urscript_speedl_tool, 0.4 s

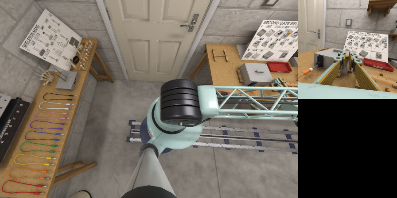R 974 707 418, -21 0 98, 98 1 21, 12. Base. Head -45 69. Camera 1627, 0 93 36, 100 0 0

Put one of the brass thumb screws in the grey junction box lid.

speedl(in_tool([-0.006, 0.000, 0.000, 0.00, 0.00, 0.00]), a=5)
rq_move(255)
set_base([0.000, 0.000, 0.000])
set_head([0.00, 0.00])
